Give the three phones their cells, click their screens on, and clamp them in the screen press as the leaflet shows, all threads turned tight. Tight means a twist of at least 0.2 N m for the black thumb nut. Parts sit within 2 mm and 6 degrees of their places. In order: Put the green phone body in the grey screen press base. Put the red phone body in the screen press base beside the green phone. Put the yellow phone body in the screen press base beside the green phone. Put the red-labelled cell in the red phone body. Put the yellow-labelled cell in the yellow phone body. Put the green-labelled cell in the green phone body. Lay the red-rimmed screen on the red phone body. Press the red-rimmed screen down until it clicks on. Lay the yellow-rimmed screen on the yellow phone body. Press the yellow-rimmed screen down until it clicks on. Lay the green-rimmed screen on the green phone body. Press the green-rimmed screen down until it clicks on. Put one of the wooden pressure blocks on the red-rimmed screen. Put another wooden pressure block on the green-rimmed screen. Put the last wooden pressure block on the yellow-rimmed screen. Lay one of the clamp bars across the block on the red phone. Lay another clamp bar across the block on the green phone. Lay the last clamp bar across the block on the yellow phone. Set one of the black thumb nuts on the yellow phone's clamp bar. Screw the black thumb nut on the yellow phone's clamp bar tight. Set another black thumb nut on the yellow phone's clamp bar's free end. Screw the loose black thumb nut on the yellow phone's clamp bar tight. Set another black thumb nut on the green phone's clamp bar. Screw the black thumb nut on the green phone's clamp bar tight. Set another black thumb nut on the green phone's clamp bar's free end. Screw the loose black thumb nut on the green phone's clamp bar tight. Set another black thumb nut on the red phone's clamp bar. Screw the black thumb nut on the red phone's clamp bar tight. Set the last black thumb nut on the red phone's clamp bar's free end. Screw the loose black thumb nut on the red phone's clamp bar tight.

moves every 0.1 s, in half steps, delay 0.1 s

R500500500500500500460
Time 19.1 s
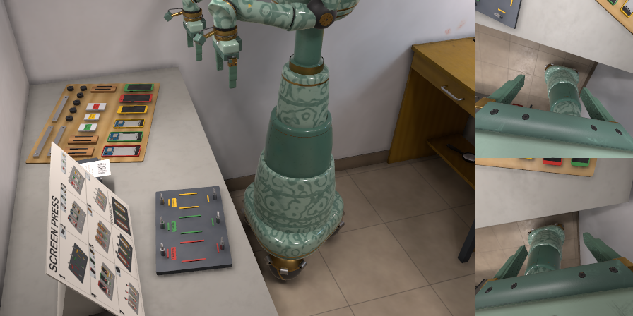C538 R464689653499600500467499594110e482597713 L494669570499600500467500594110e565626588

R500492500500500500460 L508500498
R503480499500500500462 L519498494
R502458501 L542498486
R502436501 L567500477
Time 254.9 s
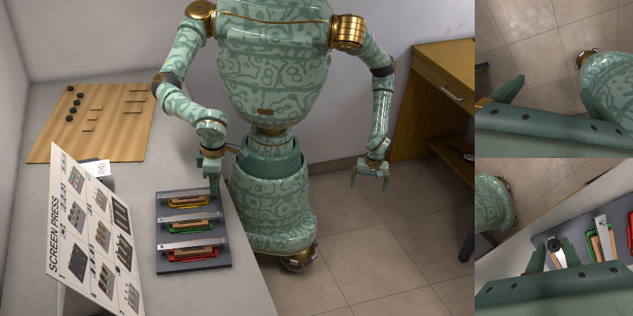C538 R487723504500600499504499400033e450676566 L631807597499600499403499524110e638699647

R500500500499386502500
R500500500502386501500
R499500502502386501500
R500498500500386500500
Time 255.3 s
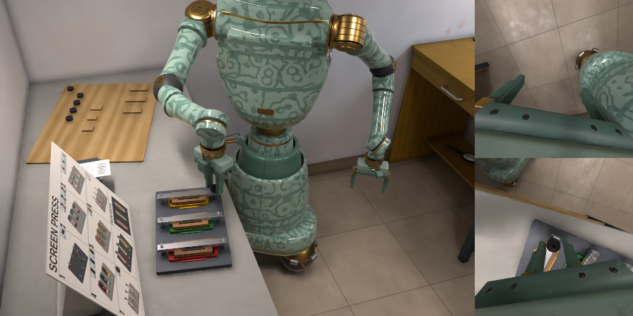C538 R487724503499600499577500436033e451678566 L631807597499600499403499524110e638699647

R500498500499386502500
R500498500499386502500
R499500502500386500500
R499500502500386500500
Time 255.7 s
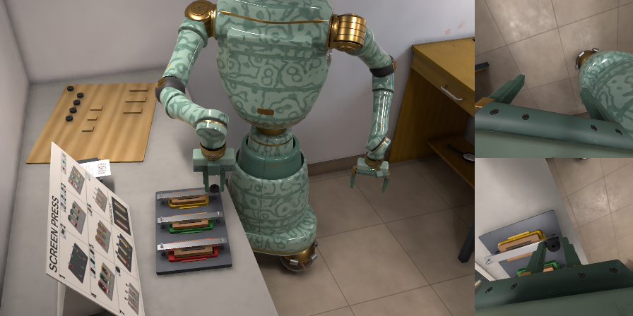C538 R487723503499600499597501524033e453680567 L631807597499600499403499524110e638699647

R500500500500394500500
R500500500500432500500
hold
hold
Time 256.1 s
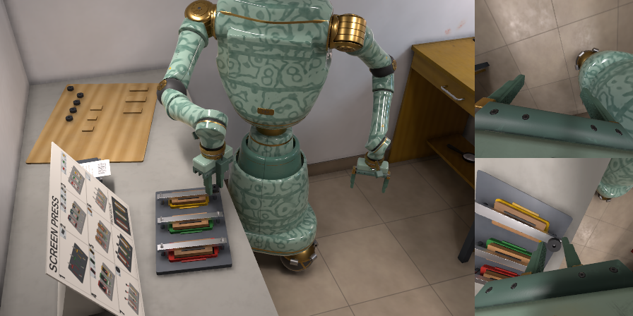C538 R487724503500600499565501576033e453681567 L631807597499600499403499524110e638699647

R502498501
R502498501500508500489e504506500
R500498500500546500500
R500500500500588500500
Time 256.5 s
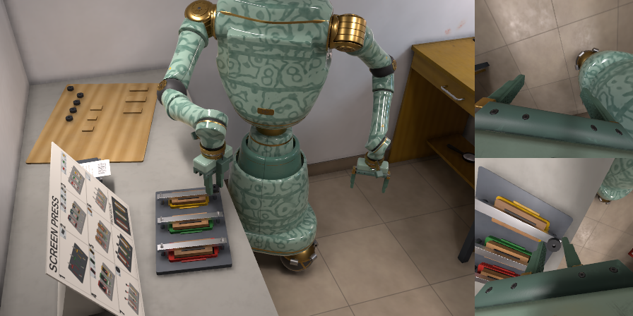C538 R487723504500600499567501575027e454682567 L631807597499600499403499524110e638699647

R500500500500610500500
R499500502500614500500
R499500502500614500495
R502500501498614499500
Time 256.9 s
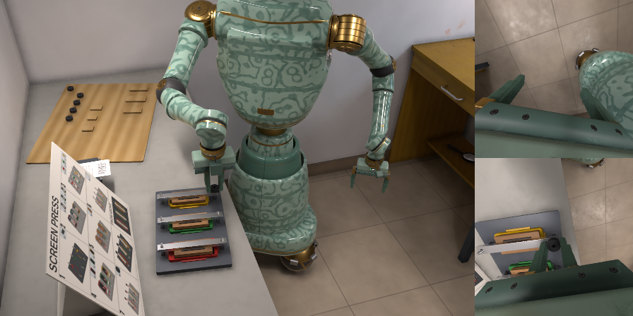C538 R487723503499600499599501512025e453680567 L631807597499600499403499524110e638699647

R502500501498614499500
R502500501499614497500
R502500501499614497500
R502500501499614497500
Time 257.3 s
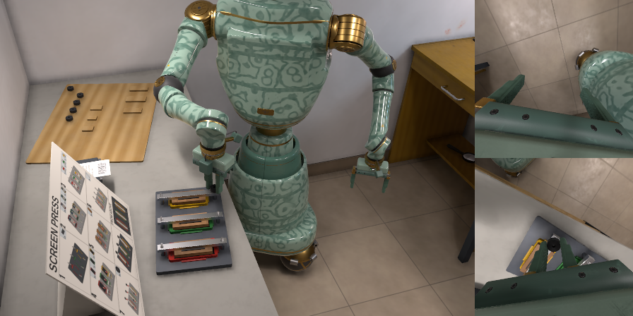C538 R487723503499600499568500426025e451678566 L631807597499600499403500524110e638699647

R502500501499614497500
R502500501499614497500
R502500501498614499500
R502500501500614500500e498494499
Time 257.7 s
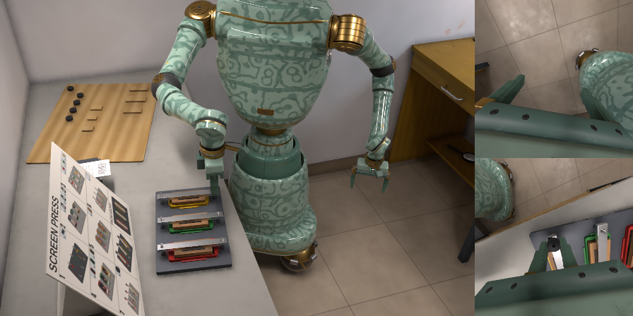C538 R486723504499600499501499400025e450676566 L631807597499600499403500524110e638699647

R502500501500614500500
R503498499498614499500
R503498499498614499500
R503498499498614499500
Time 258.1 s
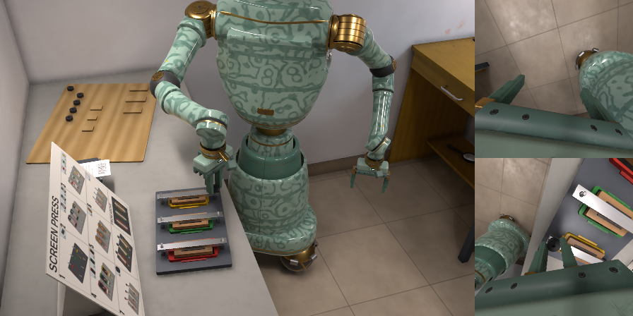C538 R487723504499600499420498440025e449673565 L631807597499600499403500524110e638699647

R503498499498614499500
R501498498498614499500
R500498500498614499500
R500498500498614499500
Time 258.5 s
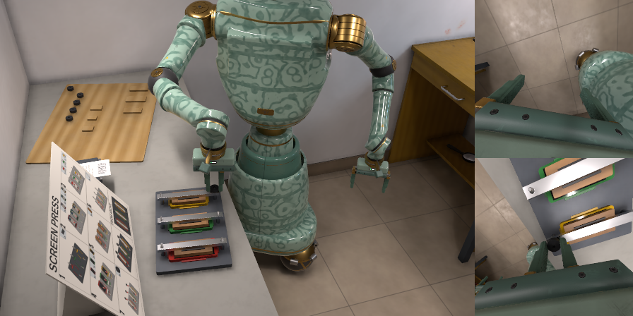C538 R487723504498600499400499510025e448671565 L631807597499600499403500524110e638699647

R500498500498614499500
R500498500498614499500
R500498500498614499500
R500498500498602499510
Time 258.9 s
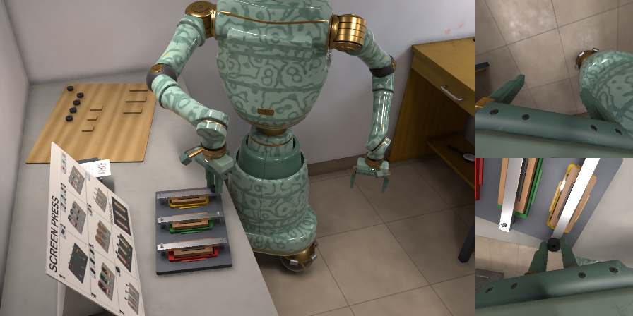C538 R487723504499600499440500580026e447668564 L631807597499600499403499524110e638699647

R500498500500534500507
R500498500500458500500
R502500501500418500500
R499500502500412500500
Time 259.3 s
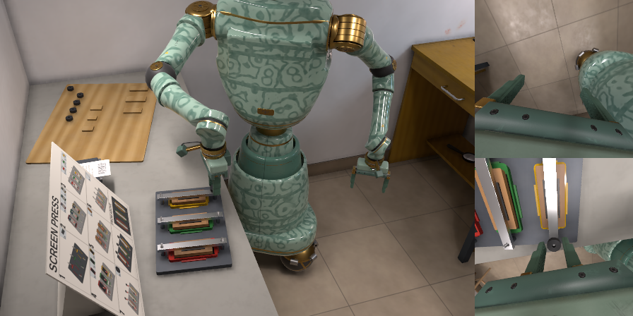C538 R487723503499600499463500593033e447666564 L631807597499600499403499524110e638699647

R499500502500412500500
R500500500500424500488
R500500500500486500500e504508500
R500498500500554500500
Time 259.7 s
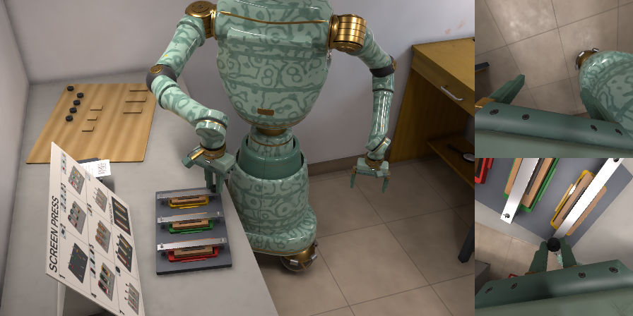C538 R487723504499600499415500552024e447669565 L631807597499600499403499524110e638699647

R502500501500588500500
R502500501500590500495
R500498500500558500500
R500498500500524500500
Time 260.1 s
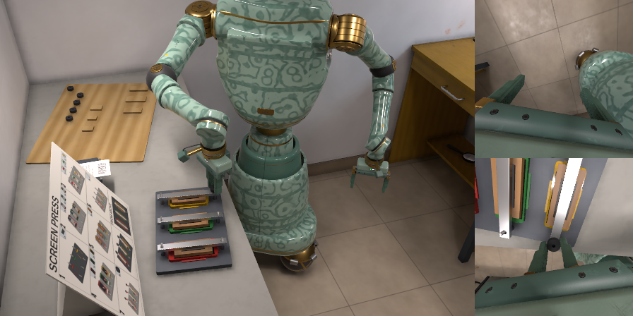C538 R487723504499600499451500587026e447668564 L631807597499600499403500524110e638699647

R500498500500506500494
hold
hold
R500498500498530499500
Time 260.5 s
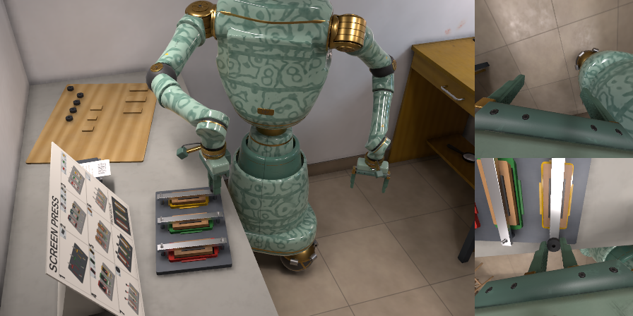C538 R487723504499600499460500592025e447667564 L631807597499600499403499524110e638699647

R500498500498556499500
R500498500500544500500
R500498500500518500510
R500498500500504500509
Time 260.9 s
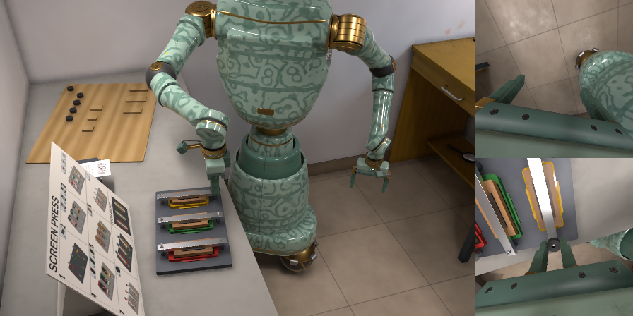C538 R487723503499600499486501599024e447666564 L631807597499600499403499524110e638699647

hold
R501500503
hold
hold
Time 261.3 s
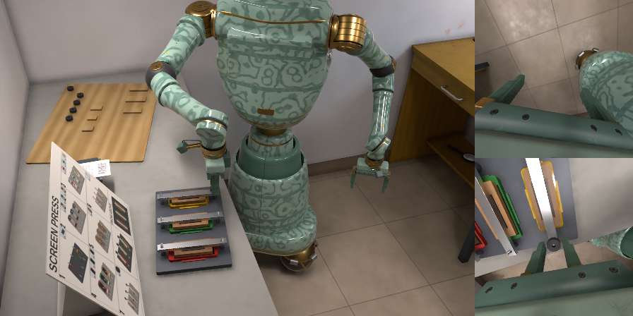C538 R487723504499600499487501599033e447666564 L631807597499600499403499524110e638699647

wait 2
R500484500
R499470502
R493468508
R483476518
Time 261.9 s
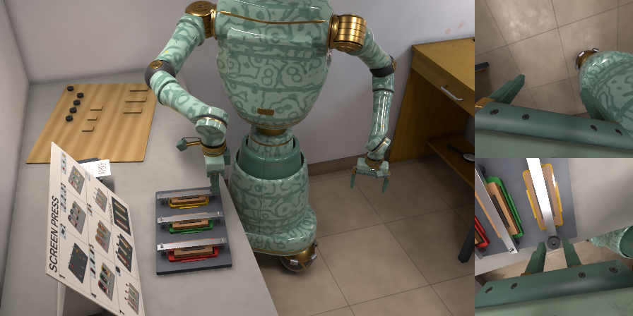C538 R487720504499600499487501599033e446664564 L631807597499600499403499524110e638699647

R463484539500498500500
R444492561500496500500
R426498581501494498500
R415500593503492499500
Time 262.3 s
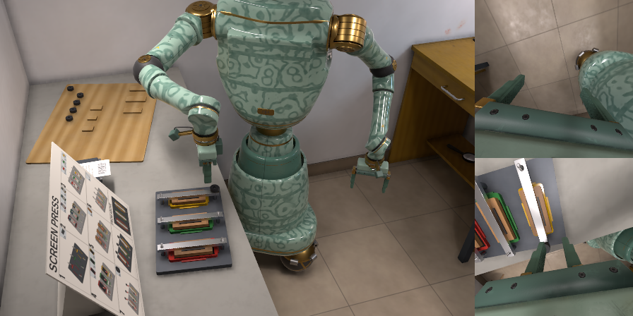C538 R478717513499600498485502599033e430663573 L631807597499600499403499524110e638699647

R410500599502492501500e403506586
R411498600502490501500
R411500600503490499500
R410500599503490499500
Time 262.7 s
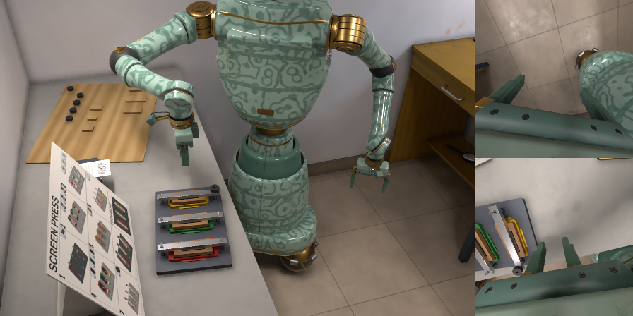C538 R459717533499600498478502598033e410663592 L631807597499600499403499524110e638699647

R410500599502488501500
R409498601502488501500
R410500599503488499500
R410500599503488499500
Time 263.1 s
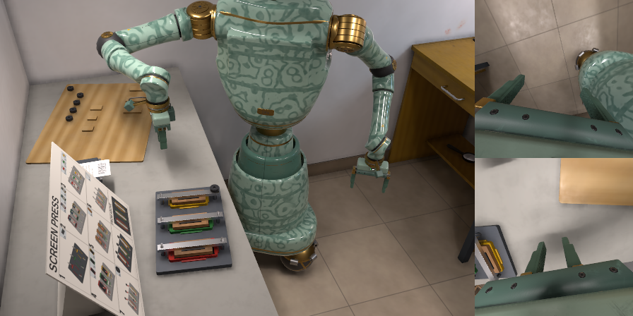C538 R442716551499600498472502596033e400661611 L631807597499600499403499524110e638699647

R410500599502486501500
R411500600502486501500
R412500598502488501500
R411498597502488501500
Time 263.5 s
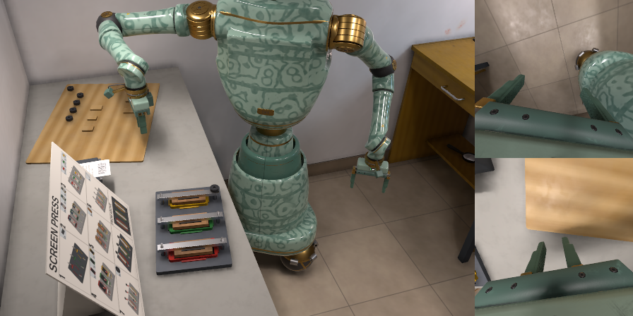C538 R423717572500600499462501593033e396654640 L631807597499600499403499524110e638699647

R411498597501486498500
R411500597501486498500
R413500596502486501500
R412500595502486501500e538472576
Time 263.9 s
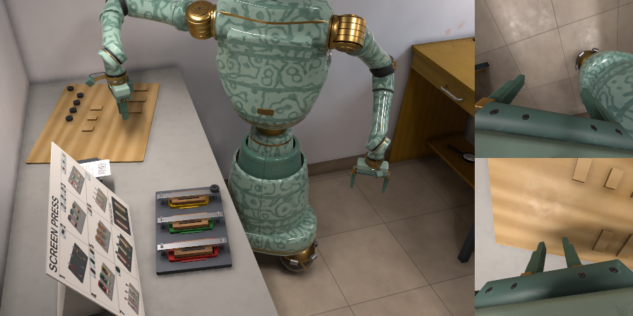C538 R402717595500600499453501588033e403641668 L631807597499600499403499524110e638699647

R412502595500486500500e537488566
R412502595500488500500e534492555
R411502597502488501500e531492547
R412504595502488501500e523504533
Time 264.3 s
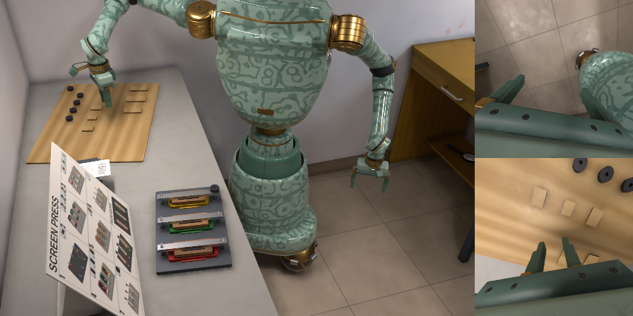C538 R385717613500600499445501584033e409639678 L631807597499600499403499524110e638699647

R412506595502488501500
R412506595499488502500
R411508597499488502500e506516510
R412510595502490501500e499526502
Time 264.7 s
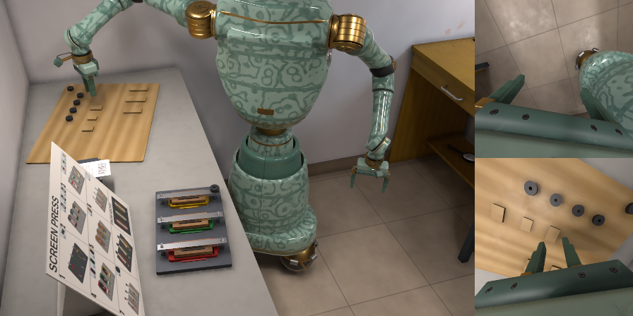C538 R364718637500600499438501578033e413642685 L631807597499600499403499524110e638699647

R410514594502490501500
R412516591501490503500
R421524582501492503500
R433530568
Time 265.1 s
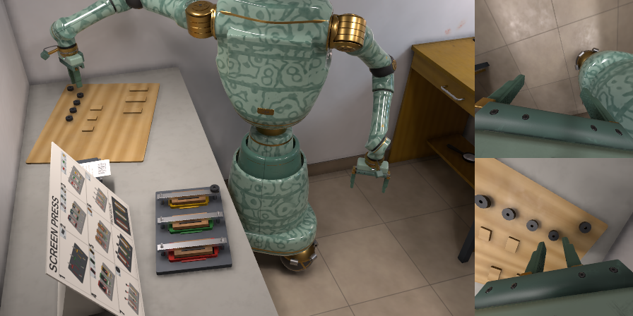C538 R345722657501600499433501574033e410648680 L631807597499600499403499524110e638699647

R456530542502496501500
R477526517
R492516502
hold
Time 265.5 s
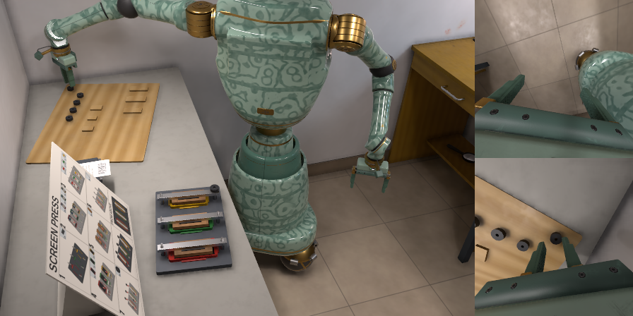C538 R338728665501600500431501572033e406652674 L631807597499600499403500524110e638699647

hold
hold
hold
R498510504499496502500
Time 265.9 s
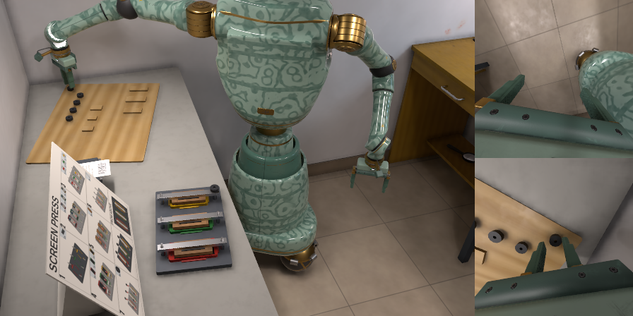C538 R337728665500600500431500572033e406652674 L631807597499600499403500524110e638699647

R497522505499490502500
R496526503
R498524499
R500514500
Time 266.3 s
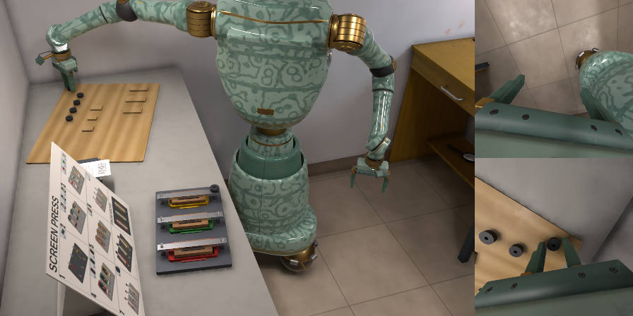C538 R337733665500600500428500569033e405654672 L631807597499600499403500524110e638699647

hold
hold
R500498500500500500486
hold
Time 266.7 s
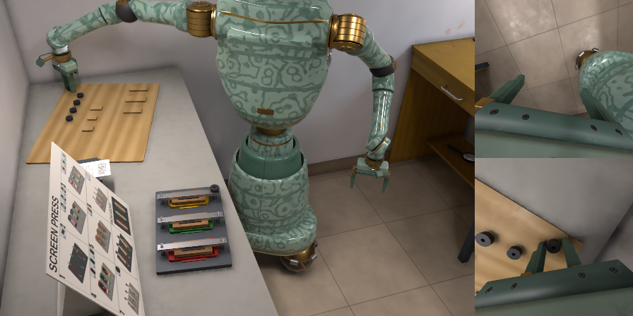C538 R337734666500600500428500569033e405655672 L631807597499600499403500524110e638699647

hold
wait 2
R501494498500500500491
R500486500
R500482500
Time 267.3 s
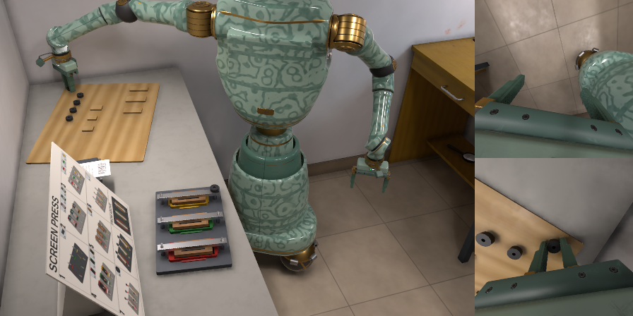C538 R337733665500600500428500569025e405654672 L631807597499600499403500524110e638699647

R502484501
R502490501
hold
hold
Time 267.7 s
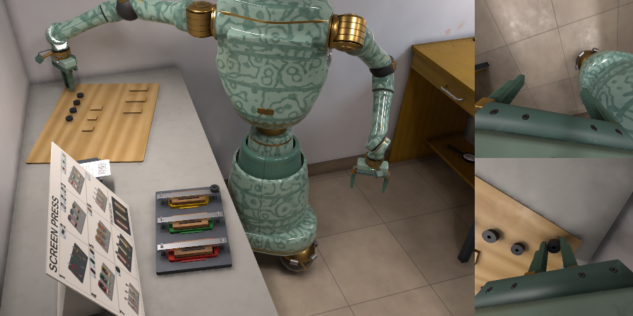C538 R337730666500600500428500569025e406653674 L631807597499600499403500524110e638699647

hold
R502484496500496500500
R508470489500490500500
R525458466500480500500
R543450442500470500500e526474539
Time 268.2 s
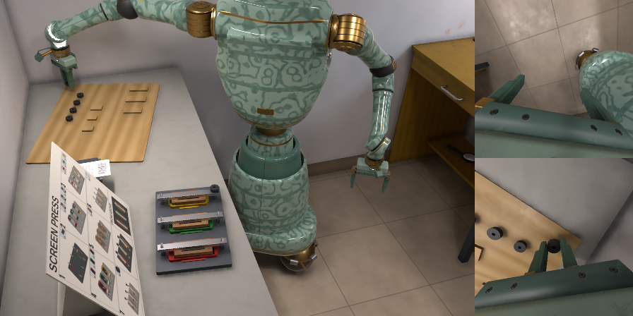C538 R337727665500600500425500567025e406652675 L631807597499600499403500524110e638699647

R560454419500460500500e526478537
R571466407500454500500e518482526
R575476400499448497500e512492516
R575484400499442497500
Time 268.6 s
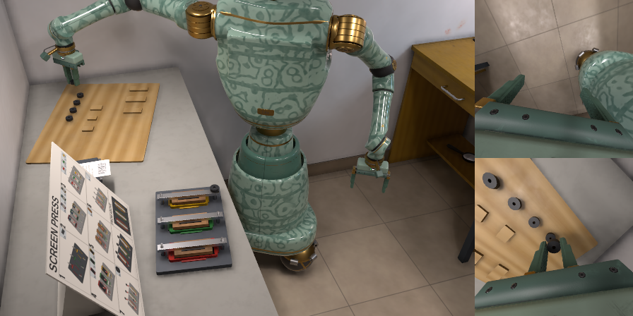C538 R351718646498600500408498540025e412646683 L631807597499600499403500524110e638699647

R575490400499438497500
R575492400499436497500
R573494399499434497500
R572498401499432497500e478512470
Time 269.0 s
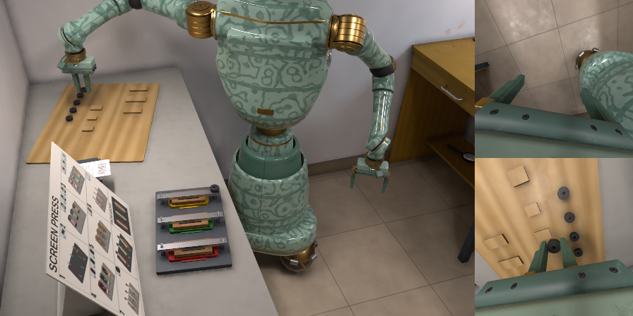C538 R365716628499600500400499502025e411645682 L631807597499600499403500524110e638699647

R571500402501430498500e474516463
R571498404500428500500
R572500405498428499500
R570500406499428497500
